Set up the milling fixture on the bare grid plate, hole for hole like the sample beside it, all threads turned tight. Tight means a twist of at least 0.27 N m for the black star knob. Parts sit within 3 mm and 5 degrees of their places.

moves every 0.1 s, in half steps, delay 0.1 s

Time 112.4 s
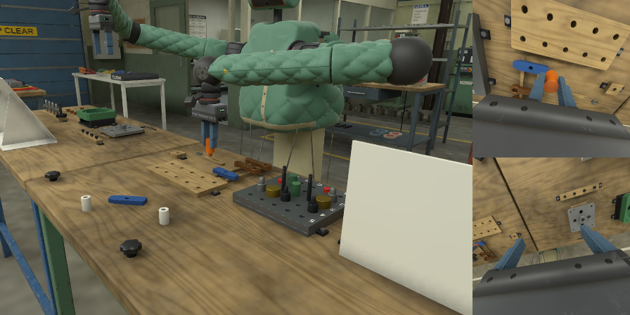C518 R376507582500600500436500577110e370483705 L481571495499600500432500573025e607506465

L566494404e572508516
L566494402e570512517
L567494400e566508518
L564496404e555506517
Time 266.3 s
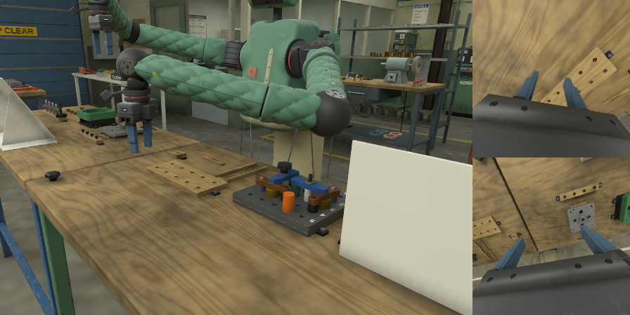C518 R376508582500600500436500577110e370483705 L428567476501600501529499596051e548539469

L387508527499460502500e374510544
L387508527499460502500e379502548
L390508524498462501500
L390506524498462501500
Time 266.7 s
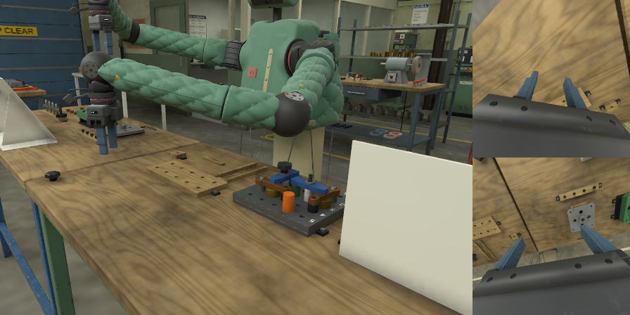C518 R375508582500600500436500577110e370483705 L403570481501600501500499600051e525539477

L392508524499462502500
L390508524499460502500
L390514524499460502500
L392520524499462502500
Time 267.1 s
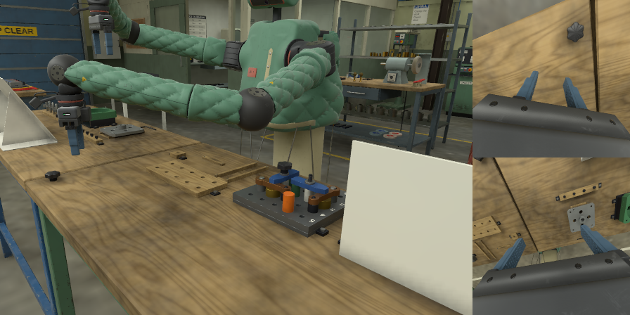C518 R375508583500600500436500577110e370483705 L380572485501600501473500596051e502537490

L414534518498468501500
L436546513498476501500
L465548505499486504500
L490534499
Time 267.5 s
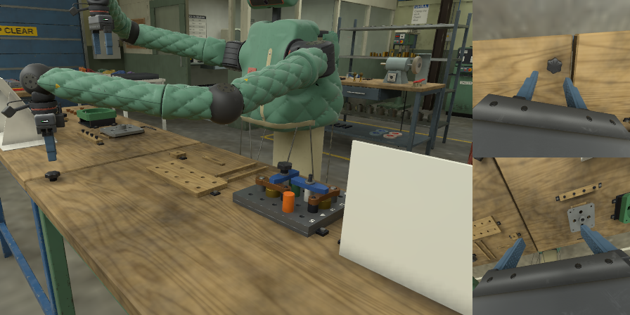C518 R375508583500600500436500577110e370482705 L363580489502600500454500589051e489538501

L501518496
hold
L504498501500500500500
hold
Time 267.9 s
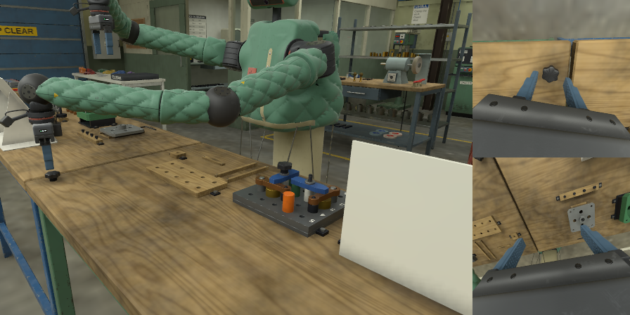C518 R376507582500600500436500577110e370482705 L362584488500600500453500588051e489539501

L502498501
L502504499e481492517
L504512499
L508524500
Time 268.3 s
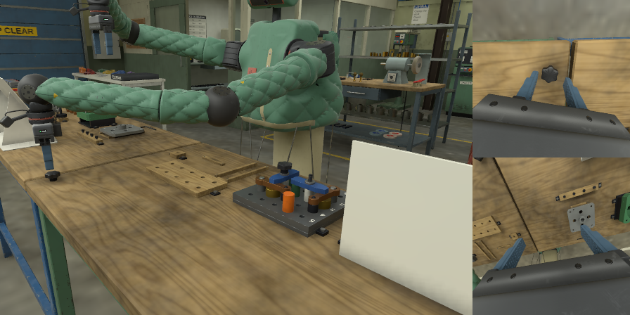C518 R375508583500600500436500577110e370482705 L362585488500600500453500588051e489539501

L508534502
L508532502
L506522502500500500493
L504510501
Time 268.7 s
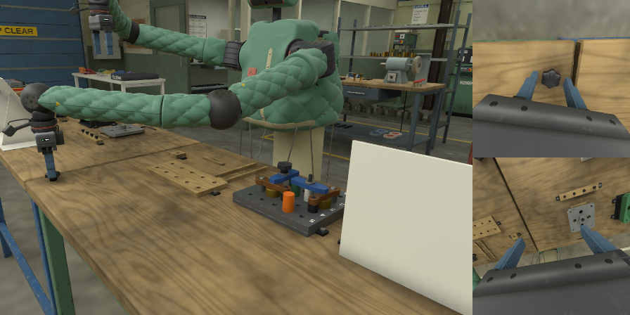C518 R375508583500600500436500577110e370482705 L363591488500600501453500588051e490542502

hold
L504498501
L504498501499500502460
L504498501500500500460
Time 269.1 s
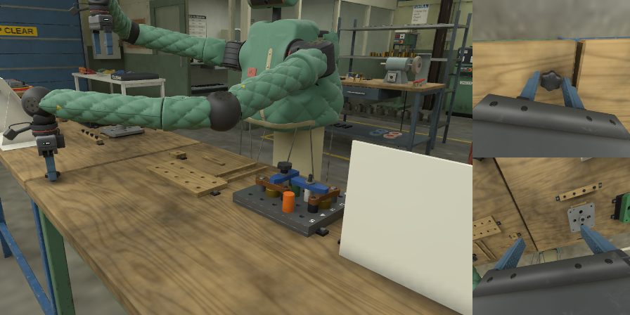C518 R375508583500600500436500577110e370482705 L363593489501600500453500588036e490543502

L502498501500500500490
L502498501500500500490
L504498499500500500490
L504498499
hold
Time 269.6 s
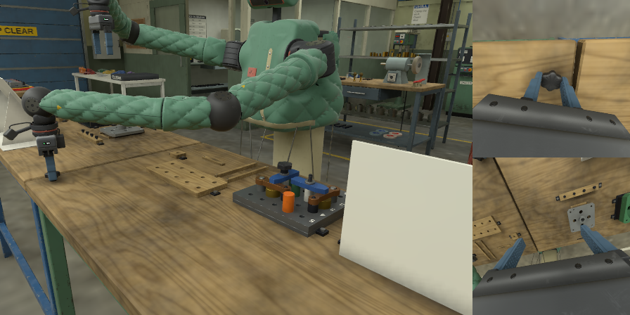C518 R375508583500600500436500577110e370482705 L363593489501600500453500588036e490543502

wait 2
L504484499
L511468499499498502500
L531446494499490502500
L558438485500482500500
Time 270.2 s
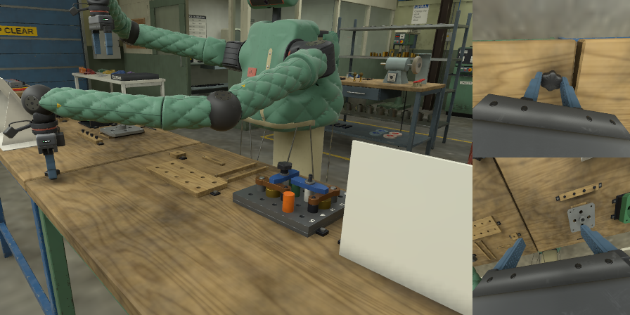C518 R375508582500600500436500577110e370482705 L364589488500600500452500588036e492542499

L585444476500472500500
L601460472502466499500e570512449
L612474469502464499500e581516446
L612478469502464499500
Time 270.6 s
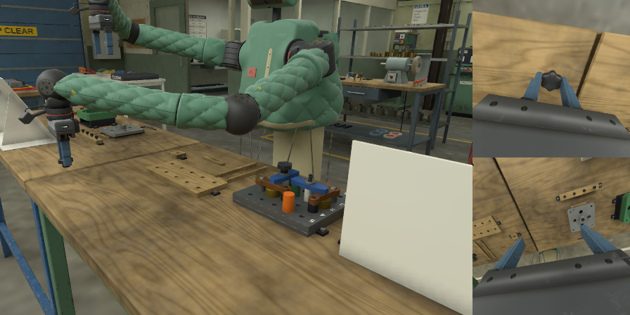C518 R376507583500600500436500577110e370482705 L381579484500600500435500576036e510544487

L612482469501462498500
L613482467501462498500
L610482468502464501500e589500456
L614482469502462501500e596480452
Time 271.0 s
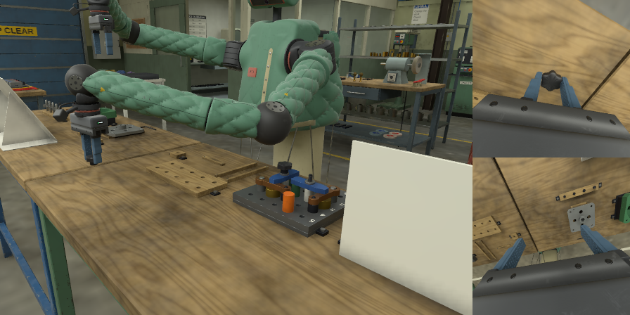C518 R375508583500600500436500577110e370483705 L403576478500600500418500557036e531547477

L617480468502462499500e594484460
L617480468502462499500e593500470
L615482467502462499500e595488470
L613480467500462500500e600468469
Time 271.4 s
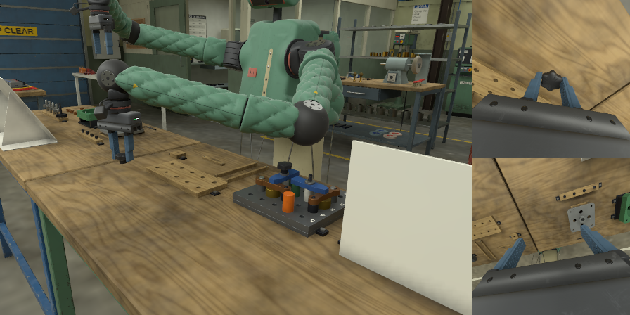C518 R376507583500600500436500577110e370483705 L426573473500600500406500533036e553544469

L615480467500462500500e600472476
L614480471501462498500e595488485
L614482471502462499500e594496491
L612480469502462501500e597492494
